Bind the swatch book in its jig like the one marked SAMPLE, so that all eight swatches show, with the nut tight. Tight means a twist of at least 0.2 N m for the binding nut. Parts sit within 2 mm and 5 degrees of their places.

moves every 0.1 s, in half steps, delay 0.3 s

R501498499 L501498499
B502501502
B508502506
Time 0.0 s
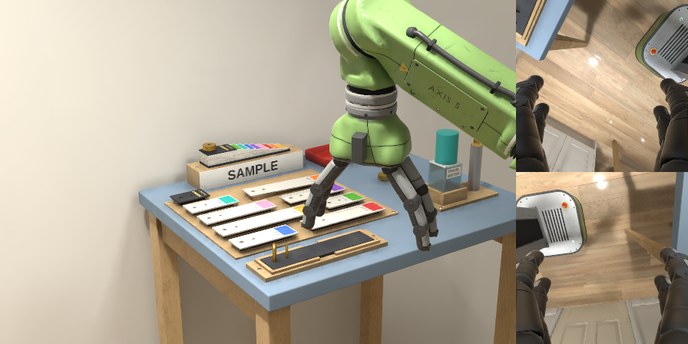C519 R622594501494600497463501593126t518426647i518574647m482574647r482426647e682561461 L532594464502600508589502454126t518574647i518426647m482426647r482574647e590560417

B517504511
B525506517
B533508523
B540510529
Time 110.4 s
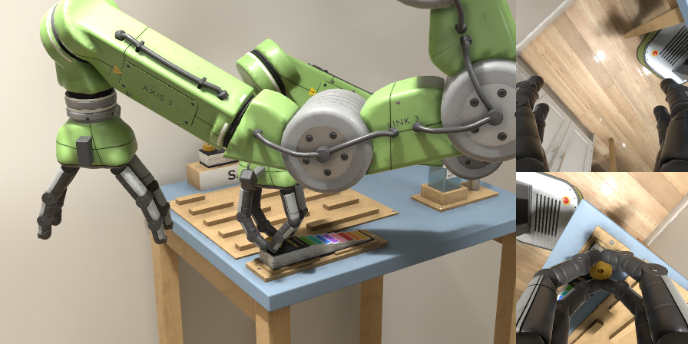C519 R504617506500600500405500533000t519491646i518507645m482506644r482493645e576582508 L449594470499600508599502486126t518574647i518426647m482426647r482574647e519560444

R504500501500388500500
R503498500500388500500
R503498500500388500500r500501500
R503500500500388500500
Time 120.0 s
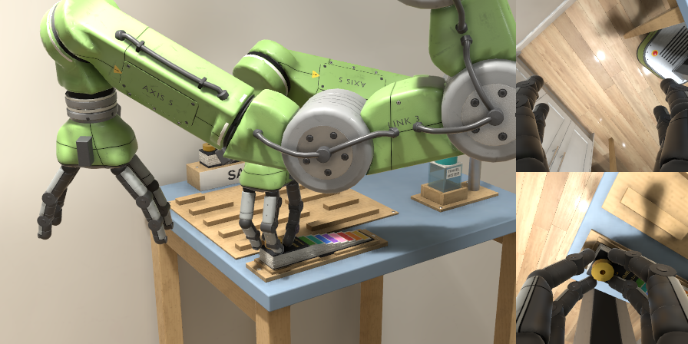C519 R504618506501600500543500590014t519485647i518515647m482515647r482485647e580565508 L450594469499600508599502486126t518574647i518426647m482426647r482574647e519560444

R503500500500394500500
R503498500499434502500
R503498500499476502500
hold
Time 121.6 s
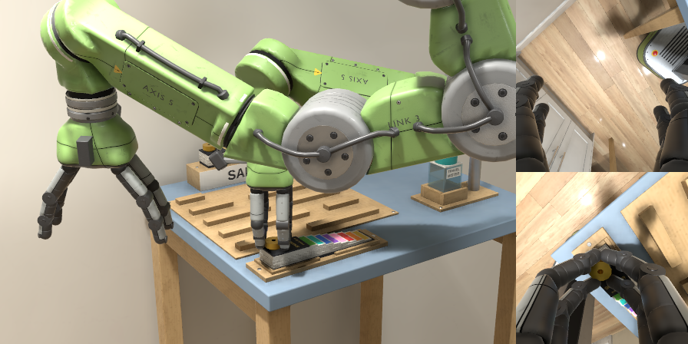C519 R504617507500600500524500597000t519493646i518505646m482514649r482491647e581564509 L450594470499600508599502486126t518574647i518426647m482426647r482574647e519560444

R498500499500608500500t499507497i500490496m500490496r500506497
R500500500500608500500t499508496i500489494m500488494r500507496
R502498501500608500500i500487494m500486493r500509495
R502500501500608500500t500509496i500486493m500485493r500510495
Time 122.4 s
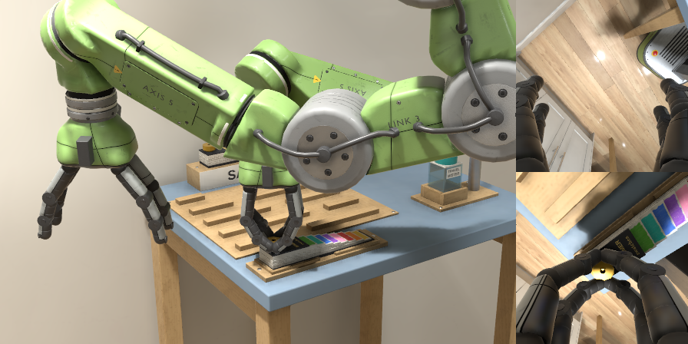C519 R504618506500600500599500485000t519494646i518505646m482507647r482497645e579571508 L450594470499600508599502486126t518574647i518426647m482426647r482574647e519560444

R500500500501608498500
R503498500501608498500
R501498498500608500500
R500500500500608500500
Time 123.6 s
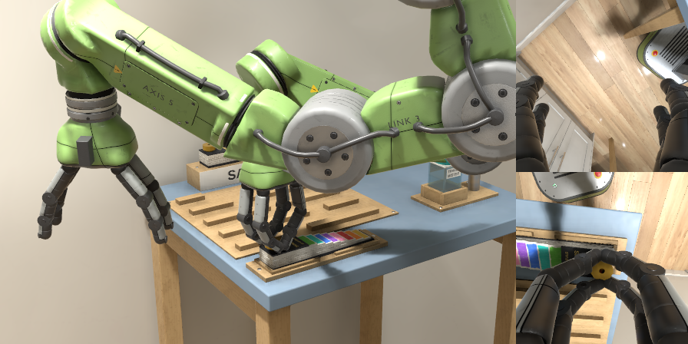C519 R504618506500600500414500449000t519494646i518505646m482507647r482497645e577580508 L450594470499600508599502486126t518574647i518426647m482426647r482574647e519560444

hold
R500498500500504500500
Re510474500
R503500500
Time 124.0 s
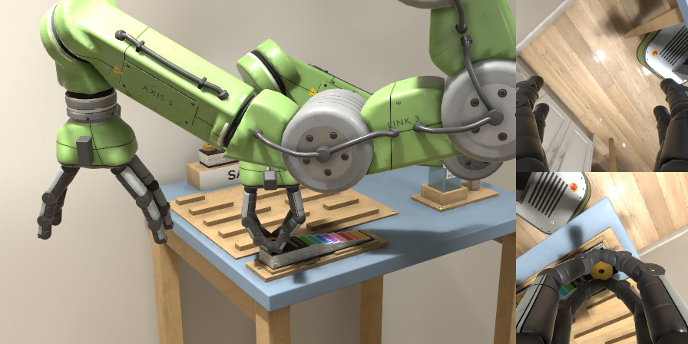C519 R504618506500600500400500505000t519494646i518505646m482507647r482496645e576582508 L450594470499600508599502486126t518574647i518426647m482426647r482574647e519560444

hold
Rr500513493
Rt499504497i500493495m500490494r500505496
R503498500t499491499i500508499m500506498r500490500
Rt500482500i500519500m500517499r500480501
Rt500483501i500520502m500518501r500480502
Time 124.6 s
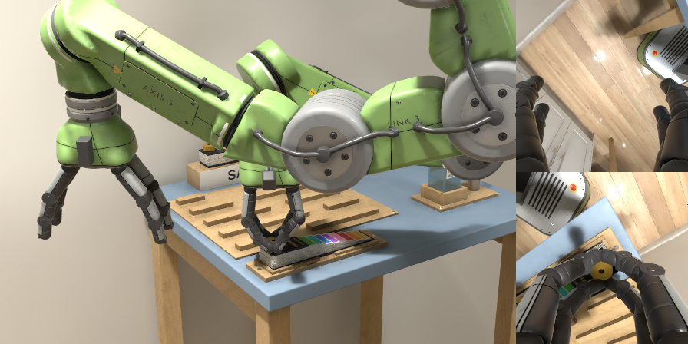C519 R504618506500600500400500505000t519494646i518505646m482507647r482496645e576582508 L450594470499600508599502486126t518574647i518426647m482426647r482574647e519560444

R503498500t500488501i500516502r500484502
Rt500496501i500507501r500493501
Rt500499500i500502500m500502500r500498500
R502498501502494501500
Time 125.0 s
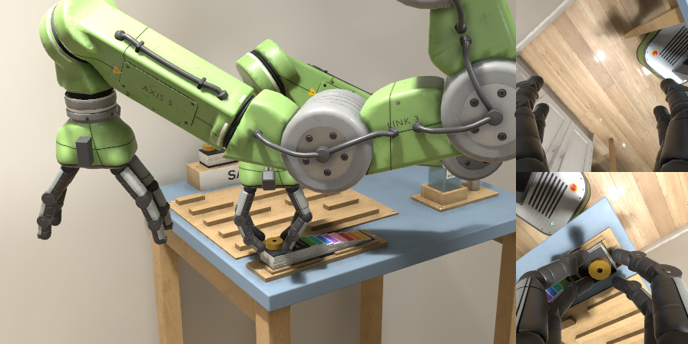C519 R504618506500600500400500505029t519477646i518521646m482521646r482478646e576582508 L449594469499600508599502486126t518574647i518426647m482426647r482574647e519560444

R502500501502458501500
R503500500500420500500
R503498500500400500500
R503498500500396500500
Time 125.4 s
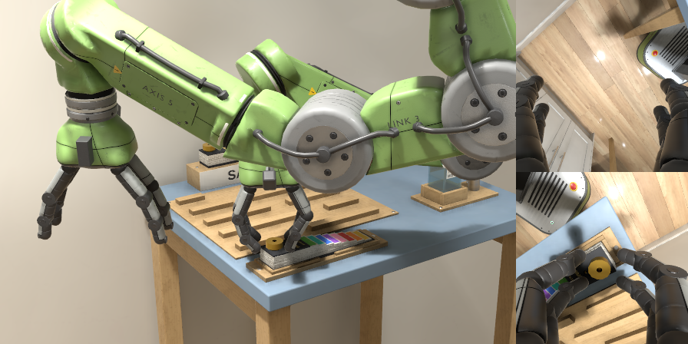C519 R504618506500600500400500500035t519475647i518525647m482525647r482475646e576582508 L450594469499600508599502486126t518574647i518426647m482426647r482574647e519560444

R503498500500396500500
R503498502500398500500
R502498501499398502500
R503500500499396502500
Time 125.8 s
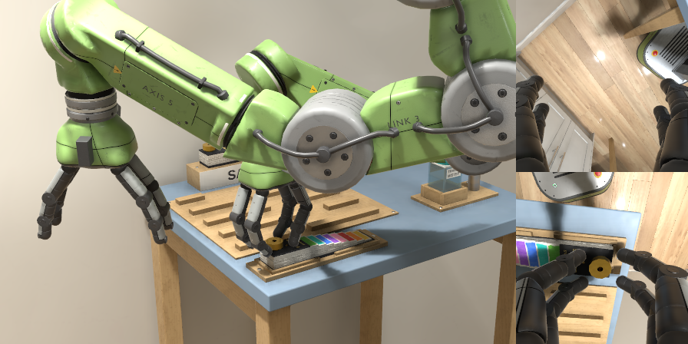C519 R504618506500600500425501434035t519475647i518525647m482525647r482475646e577580508 L450594469499600508599502486126t518574647i518426647m482426647r482574647e519560444

R503498500500396500500
R504498501500396500500
R503498500500398500500
R502500501500398500500
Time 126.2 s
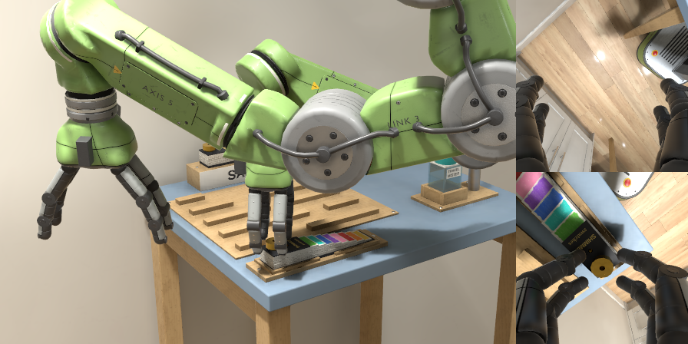C519 R504618506500600500490500400035t519475647i518525647m482525647r482475646e578578508 L450594470499600508599502486126t518574647i518426647m482426647r482574647e519560444

R503500500500396500500
R503500500499396502500
R503498500499396502500
R504498501500398500500
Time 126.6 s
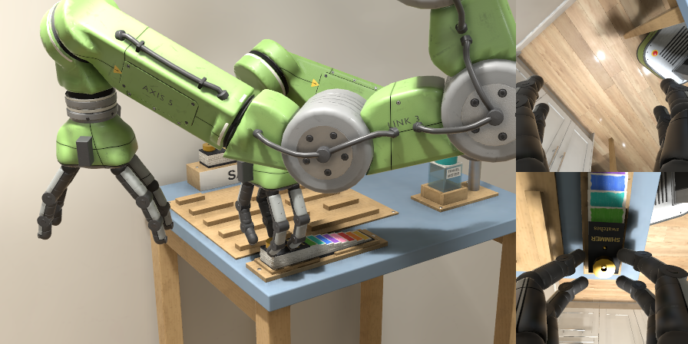C519 R504618506501600500561500421035t519475647i518525647m482525647r482475646e578575508 L450594469499600508599502486126t518574647i518426647m482426647r482574647e519560444

R502498501502398501500
R502498501499396502500
R503498500499396502500
R504500498500404500500
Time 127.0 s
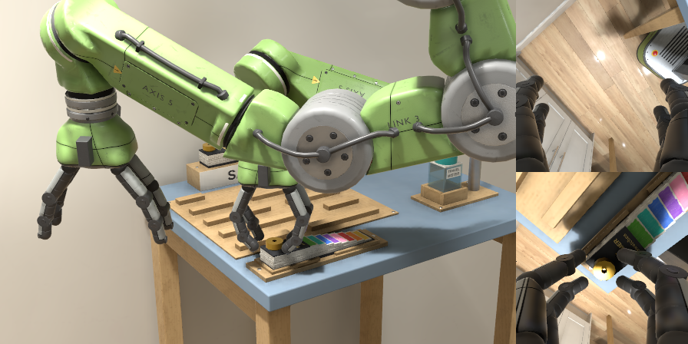C519 R504618506501600500599499484035t519475647i518525647m482525647r482475646e579572508 L450594470499600508599502486126t518574647i518426647m482426647r482574647e519560444

R507500493500438500500
R512498486
R514498483
R514498483500500503500
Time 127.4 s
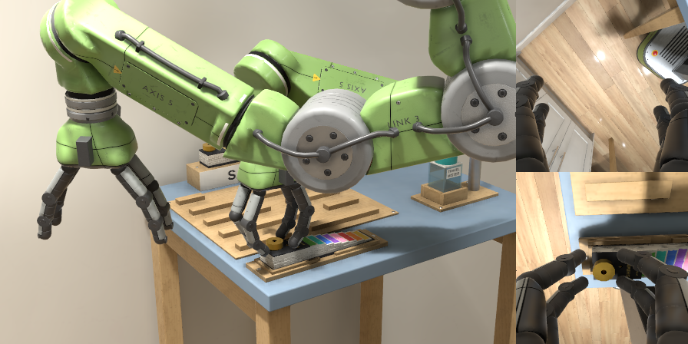C519 R504618506501600500585499552035t519475647i518525647m482525647r482475646e579569508 L450594470499600508599502486126t518574647i518426647m482426647r482574647e519560444

hold
R507500497
Re502464501
Re502462501
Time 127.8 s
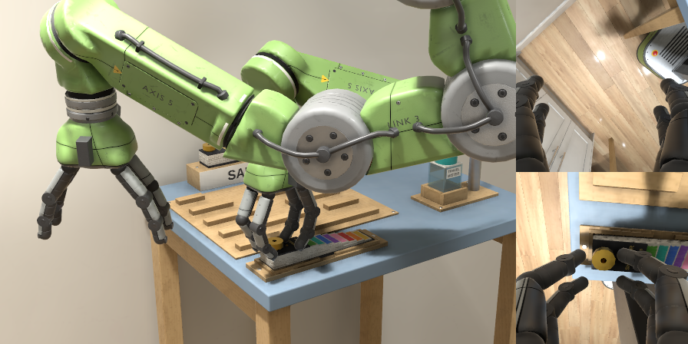C519 R506618503500600500583500556035t519475647i518525647m482525647r482475646e582570508 L450594469499600508599502486126t518574647i518426647m482426647r482574647e519560444

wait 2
Rt500503500i500497500m500497500r500502500
R504500501t500505500i500495500m500495500r500505500
Rt500505500i500495500m500495500
Rt500505500i500495500m500495500r500505500
Rt500505500i500495500m500495500r500505500
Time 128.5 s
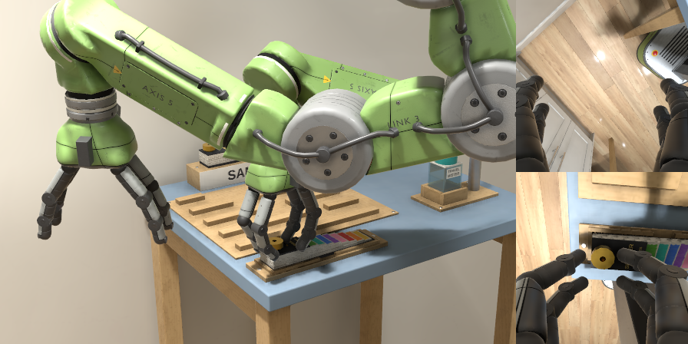C519 R506618503500600500583500556035t519475647i518525647m482525647r482475646e582570508 L450594469499600508599502486126t518574647i518426647m482426647r482574647e519560444

Rt500505500i500495500m500495500r500505500
Rt500499500i500500499m500495500r500505500
Rt500499499i500500499m500495500r500505500
Rm500495500r500505500
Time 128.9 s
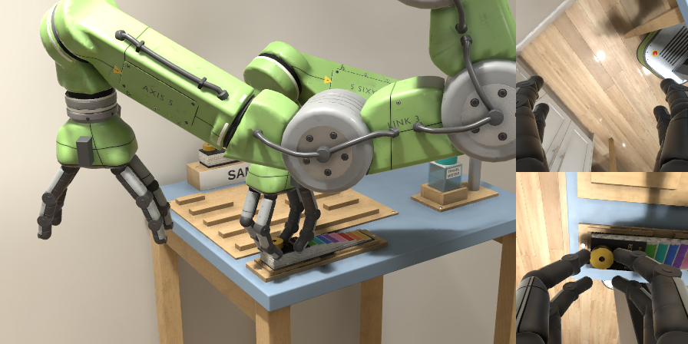C519 R507618503500600500583500556023t519481647i518520647m482519647r482481646e583570508 L450594470499600508599502486126t518574647i518426647m482426647r482574647e519560444

Rm500495500r500505500
Rm500495500r500505500
Rm500495500r500505500
Rm500495500r500505500
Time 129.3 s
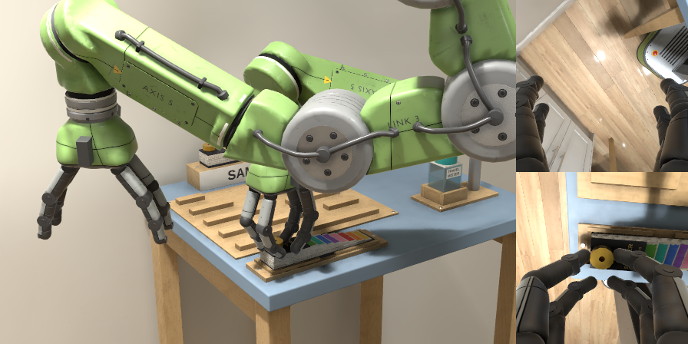C519 R507618503500600500583500556024t519480646i518520647m482513647r482487647e583570508 L450594469499600508599502486126t518574647i518426647m482426647r482574647e519560444

Rm500495500r500505500
Rt500509497i500486495m500487493r500512494
Rt500519492i500473488m500475484r500525484
Rt500526487i500463480m500466474r500534475
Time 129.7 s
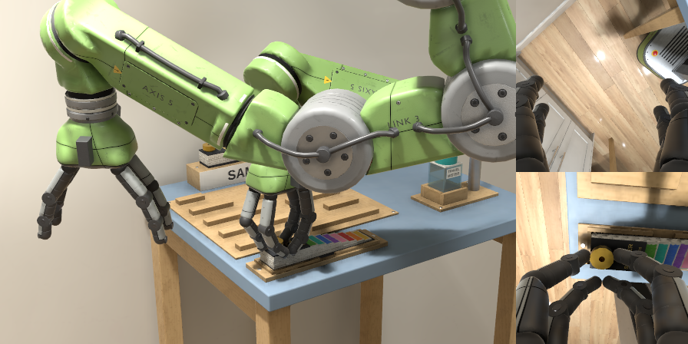C519 R507618503500600500583500556024t519480646i518520647m482507647r482492647e583570508 L450594469499600508599502486126t518574647i518426647m482426647r482574647e519560444

Rm500467476
Rt500525488m500467477
Rr500533477
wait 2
R500498500500512500500
R498498499500524500500
R500498497500530500500
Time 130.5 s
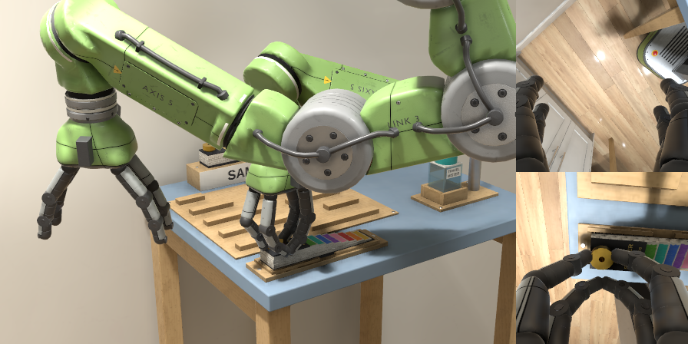C519 R507618503500600500583500556019t519483645i518517646m482504645r482495645e583570508 L450594469499600508599502486126t518574647i518426647m482426647r482574647e519560444

R500498497500532500500
R498498499500532500500
R498498499500528500500
R500498500500522500500
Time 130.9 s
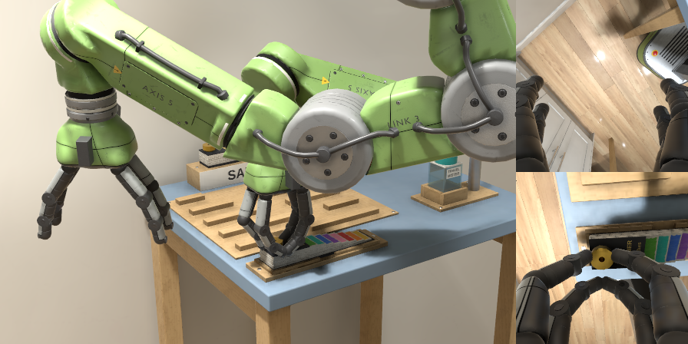C519 R506618502500600500590500544019t518483645i518517646m482504645r482495645e582570507 L450594470499600508599502486126t518574647i518426647m482426647r482574647e519560444

R501498498500514500500
R501498498500508500500
R503498500500506500500
hold
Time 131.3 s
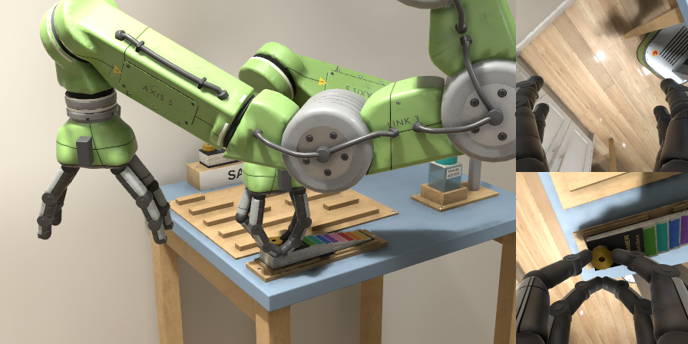C519 R505618502500600500597500524019t518483645i518517646m482504645r482495645e581571507 L450594470499600508599502486126t518574647i518426647m482426647r482574647e519560444

hold
R500500500500516500500
R498500499500532500500
R496498499502540501500
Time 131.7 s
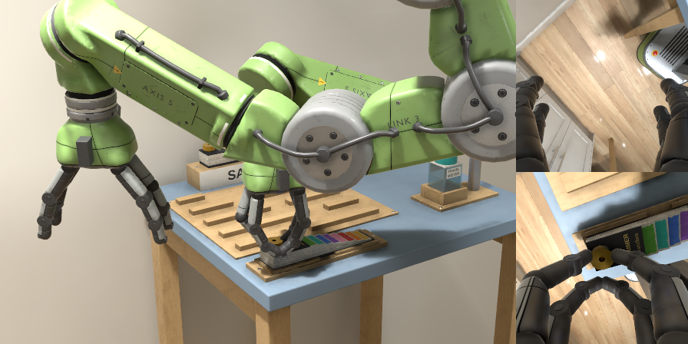C519 R505618502500600500598500521019t518483645i518517646m482504645r482495645e580571507 L450594469499600508599502486126t518574647i518426647m482426647r482574647e519560444

R496498499502540501500
R496498499500540500500
R494498501500542500500
R496498502500542500500
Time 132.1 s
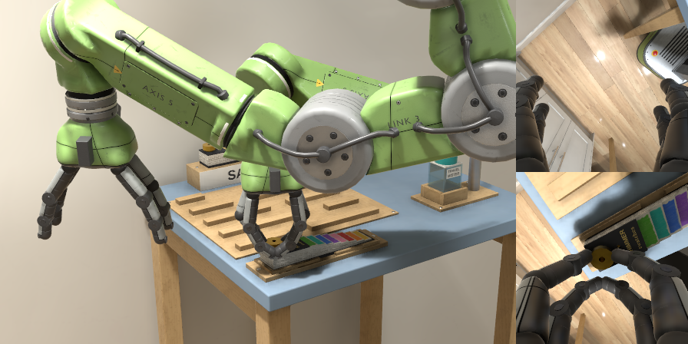C519 R504618502500600500600500498019t518483645i518517646m482504645r482495645e580572507 L450594470499600508599502486126t518574647i518426647m482426647r482574647e519560444

R496498502499538502500
R497498500499528502500
R500498500500516500500
R500498500500508500500
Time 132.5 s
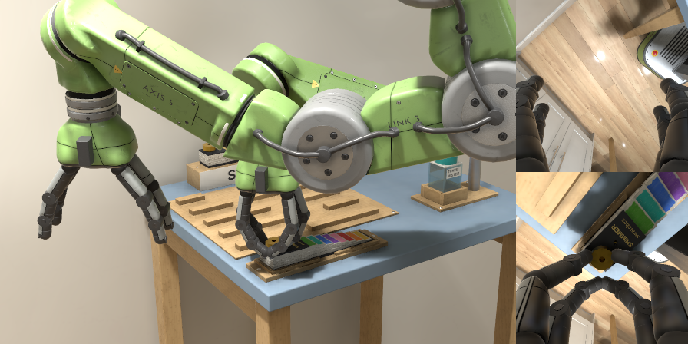C519 R503618502500600500595500469019t518483645i518518646m482504645r482495645e578573507 L450594470499600508599502486126t518574647i518426647m482426647r482574647e519560444

R500498500500504500500
hold
hold
R499498502502516501500
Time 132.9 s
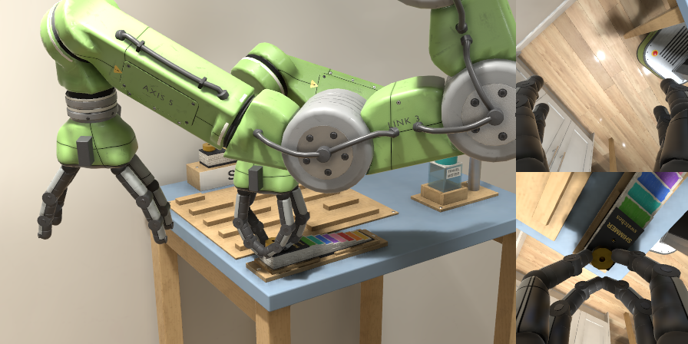C519 R503618502500600500591500458019t518483645i518518646m482504645r482495645e577573507 L450594470499600508599502486126t518574647i518426647m482426647r482574647e519560444

R496498502502532501500
R496498502500540500500
R495498504500542500500
R497498505500542500500
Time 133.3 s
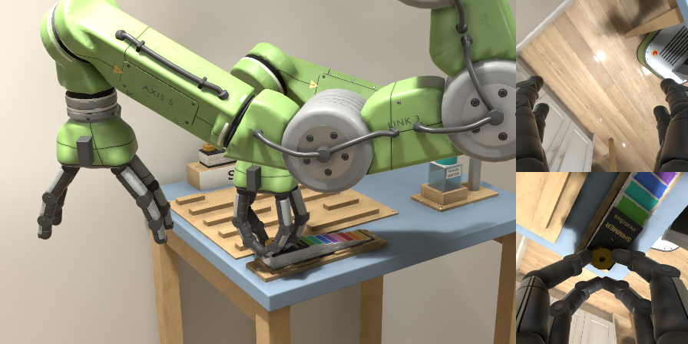C519 R502618503500600500587500451019t518483645i518518646m482504645r482495645e577574507 L450594470499600508599502486126t518574647i518426647m482426647r482574647e519560444

R497498505500540500500
R497498505500540500500
R497498505499538502500
R498498503500528503500
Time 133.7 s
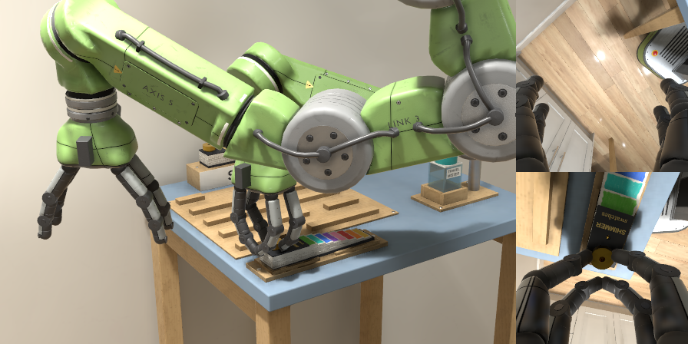C519 R501618503500600500571500430019t518483645i518518646m482504645r482495645e576574507 L450594470499600508599502486126t518574647i518426647m482426647r482574647e519560444

R500498503502518501500
R500498503500510500500
hold
R502498501500502500500
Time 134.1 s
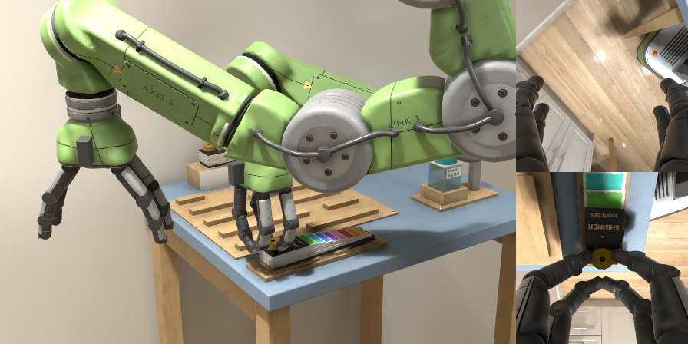C519 R501618504500600500551500414019t518483645i518518646m482504645r482495645e575575508 L450594470499600508599502486126t518574647i518426647m482426647r482574647e519560444

hold
hold
R499500502500516500500
R498500503500532500500
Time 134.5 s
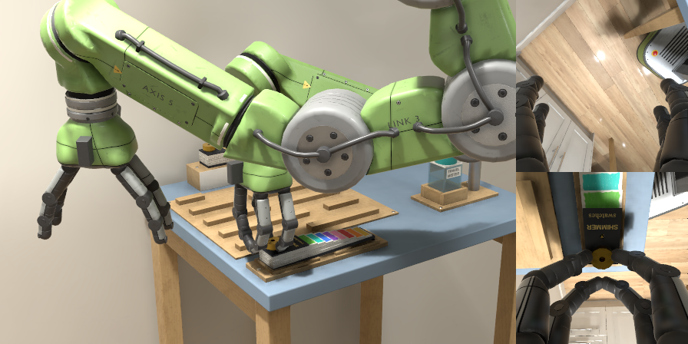C519 R500618504500600500547500412019t518483645i518518646m482504645r482495645e575575508 L450594470499600508599502486126t518574647i518426647m482426647r482574647e519560444

R498498506500540500500
R498498506500542500500
R500500507502542501500
R500498507502540501500
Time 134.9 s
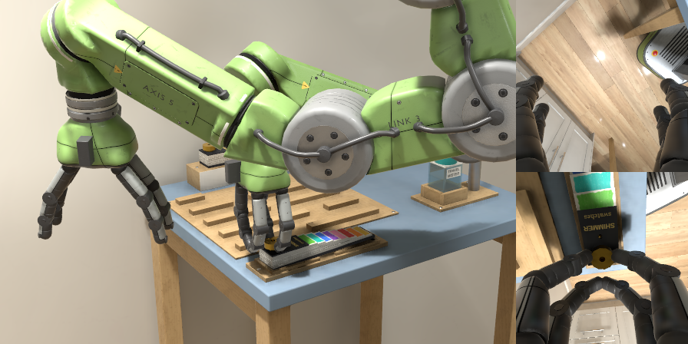C519 R500618505500600500534500406019t518483645i518518646m482504645r482495645e574576508 L450594469499600508599502486126t518574647i518426647m482426647r482574647e519560444

R501498506500530500500
R499498504500518500500
R500498503500510500500
hold
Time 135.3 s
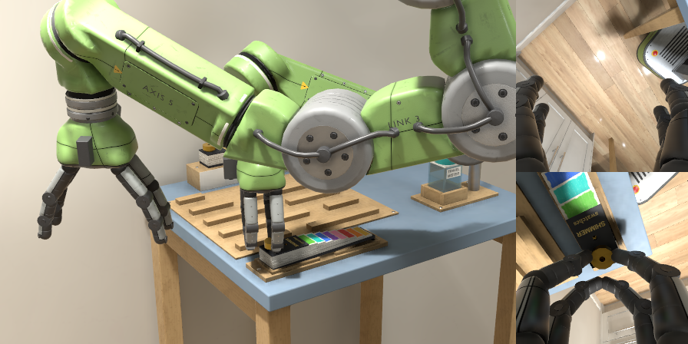C519 R500618506500600500506500400019t518483645i518518646m482504645r482495645e574577508 L450594469499600508599502486126t518574647i518426647m482426647r482574647e519560444

hold
R499500504499518502500
R500500507499534502500
R500498507502542501500
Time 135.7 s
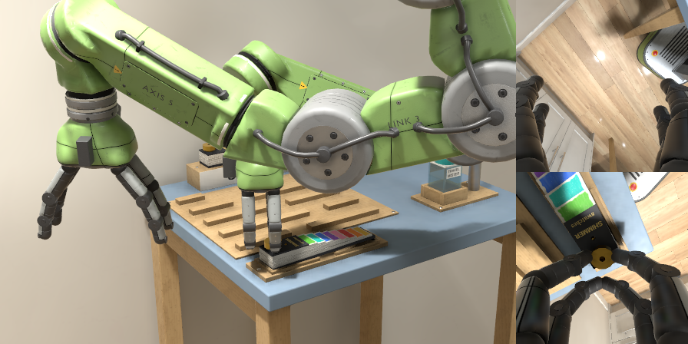C519 R500618506501600500500500400019t518483645i518518646m482504645r482495645e574577508 L450594469499600508599502486126t518574647i518426647m482426647r482574647e519560444

R500498507502542501500
R501500508500542500500
R503500507500540500500
R501500506500530500500
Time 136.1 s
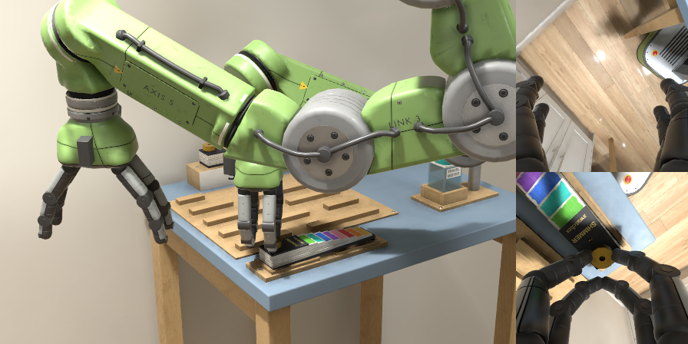C519 R500618507500600500481500402019t518483645i518518646m482504645r482495645e574578509 L450594469499600508599502486126t518574647i518426647m482426647r482574647e519560444

R502500504500520500500
R502500504500512500500
Ri499464480
hold
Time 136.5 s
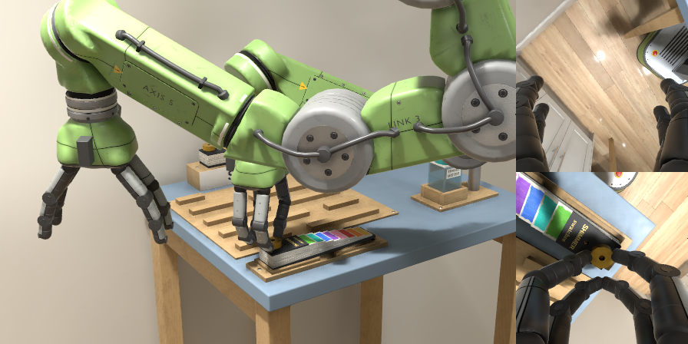C519 R500618508500600500455500411019t518483646i518518646m482504645r482495645e573578509 L450594469499600508599502486126t518574647i518426647m482426647r482574647e519560444

hold
R502500501502510501500i499464480
R502500504502520501500i499464480
R502500504500522500500i499464480
R502500504500522500500i498464480
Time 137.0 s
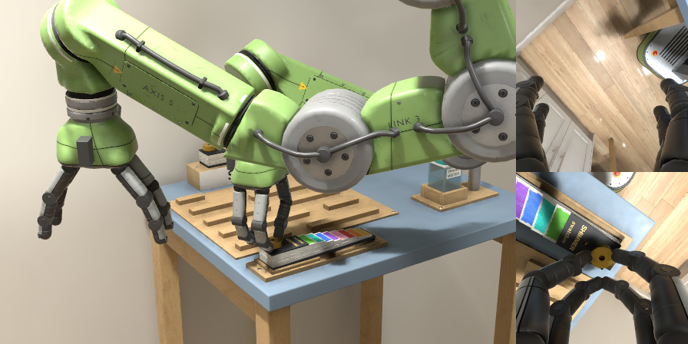C519 R500618508500600500452500412019t518483646i518518646m482504645r482495645e573578509 L450594469499600508599502486126t518574647i518426647m482426647r482574647e519560444

R502500504500518500500i498464480
R503500502499514502500i498464480
R502500501499510502500i498464480
R502500501500508500500i498464480
